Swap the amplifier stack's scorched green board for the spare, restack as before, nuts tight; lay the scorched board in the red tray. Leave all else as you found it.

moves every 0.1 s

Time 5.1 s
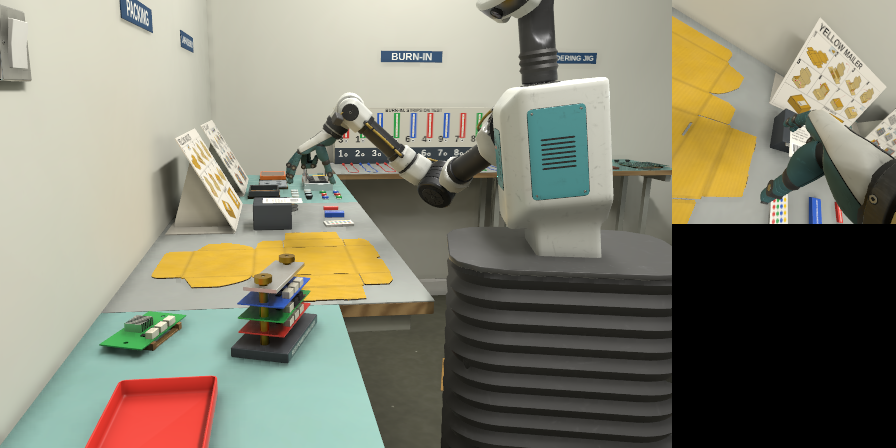C512 R484556646500600500401500515096t515488623i523606624m506606625r490540567l478539560e570557628

R500485498r500500499
hold
hold
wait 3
R501497498
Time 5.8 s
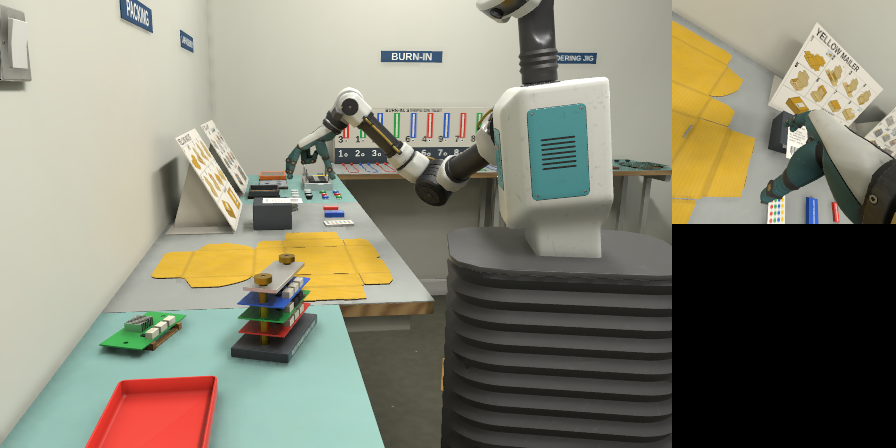C512 R484554646500600500401500515096t515488623i523606624m506606625r490540566l478539560e568556628

R502496498
hold
hold
hold
hold
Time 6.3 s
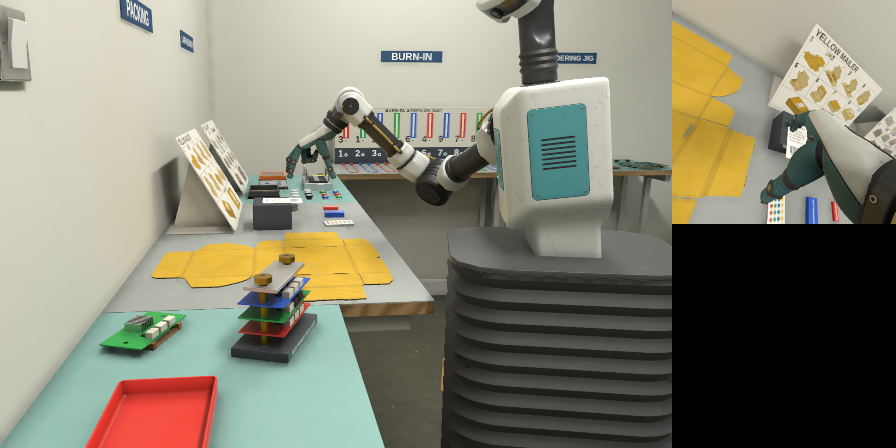C512 R484553646500600500401500515096t515488623i523606624m506606625r490540566l478539560e568555628

B500504505
B499514516
B497526531
B495538545
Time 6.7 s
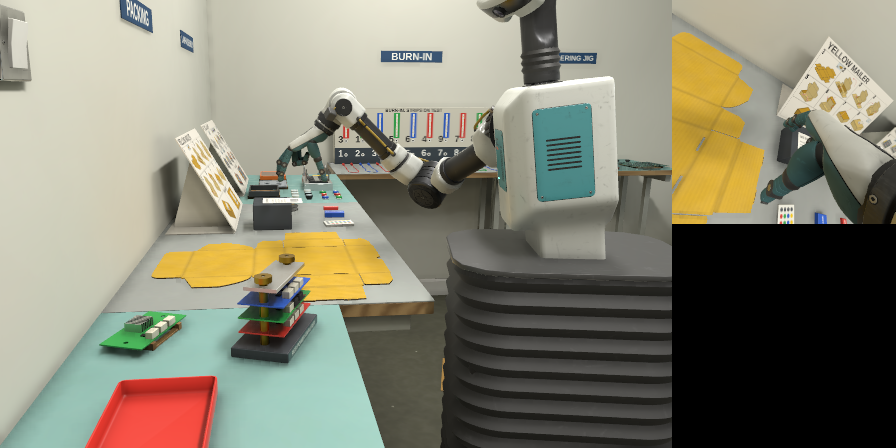C512 R476554633500600499400500509096t515488623i523606624m506606625r490540566l478539560e563556622

B494548557
B492556567
B491561574
B490564577
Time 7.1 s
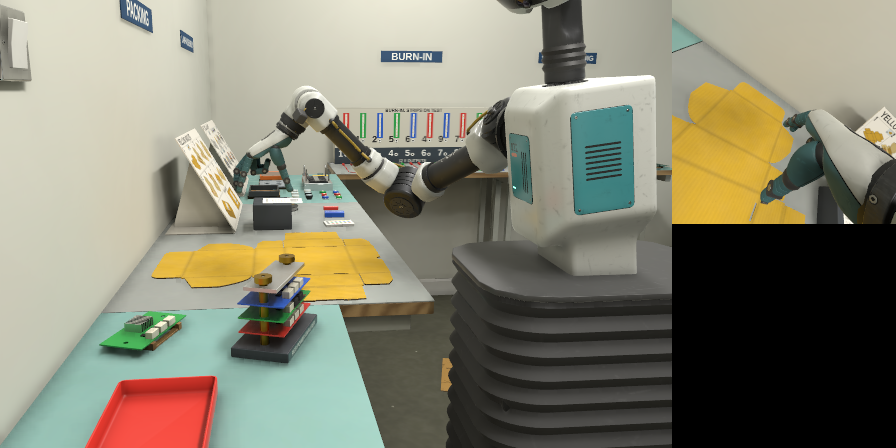C512 R457553582500600500401500490096t515488623i523606624m506606625r490540566l478539560e545556591

B490566580
B490565578
B490563576
B491557568
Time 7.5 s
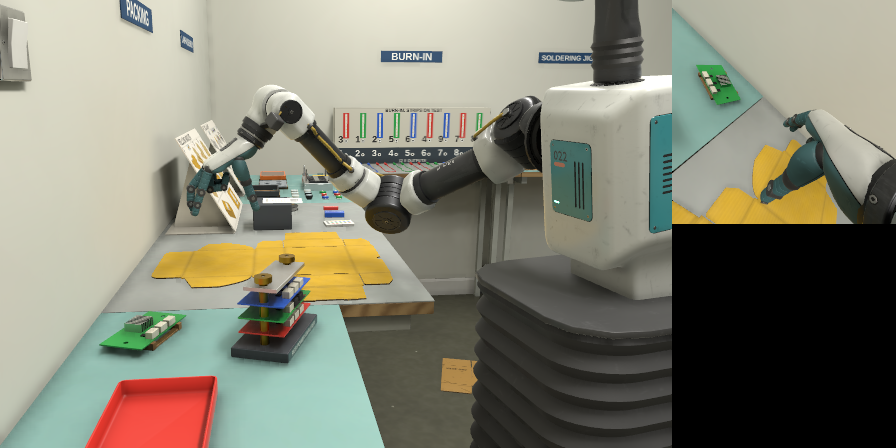C512 R447553522500600500405500468096t515488623i523606624m506606625r490540566l478539560e531555550

B493550560
B495540548
B496529535
B498516520
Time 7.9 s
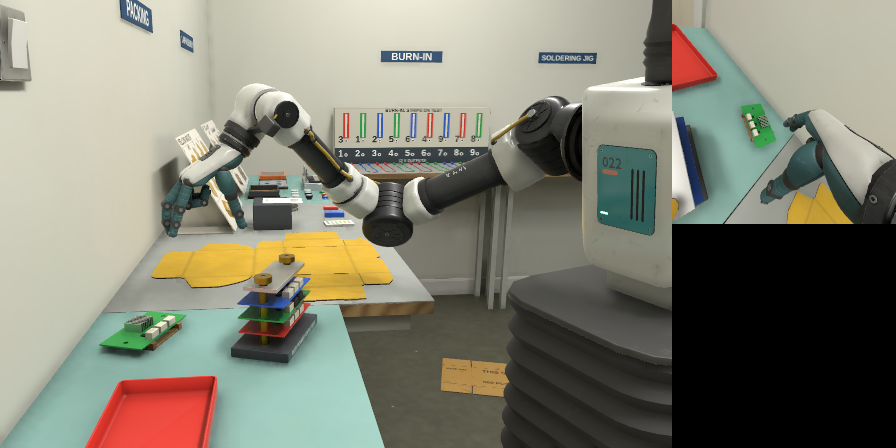C512 R448553487500600501410500457096t515488623i523606624m506606625r490540566l478539560e527555523

hold
hold
R500499500
hold
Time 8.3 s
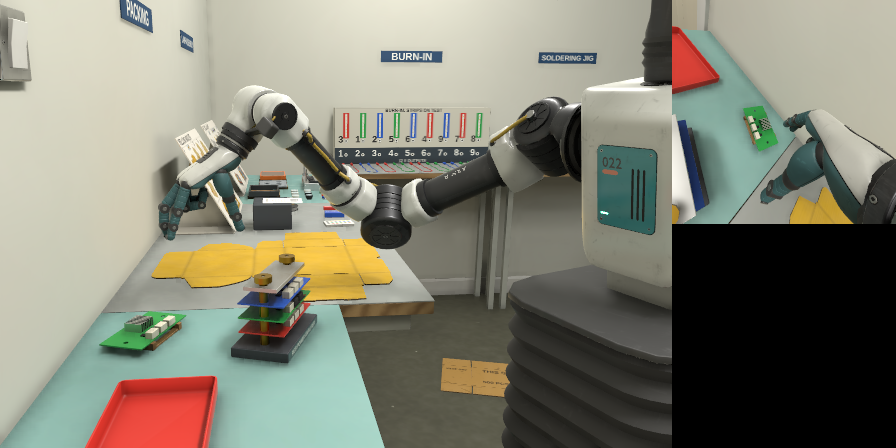C512 R447554487501600500410500456096t515488623i523606624m506606625r490540566l478539560e526555520

hold
hold
hold
hold
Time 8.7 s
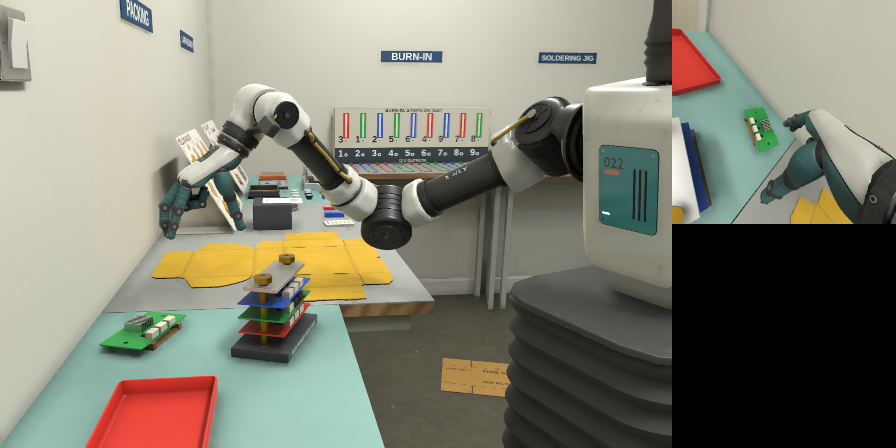C512 R447553486500600500410500456096t515488623i523606624m506606625r490540566l478539560e526555519

R501498500
R502494499
R502487499e501490499
R502478499500500501500e502482497
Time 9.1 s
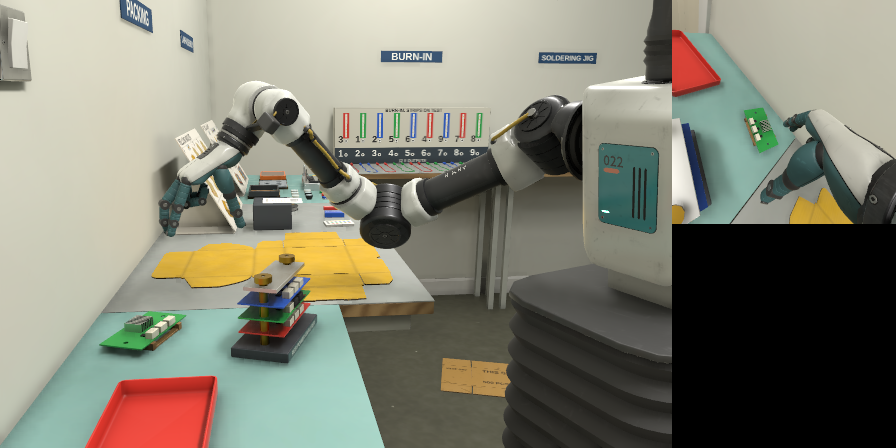C512 R447551486500600500410500456096t515488623i523606624m506606625r490540566l478539560e526555519

R502470500e502475495
R502469499e500475492
R501470499e500474492
R500471499e501474493
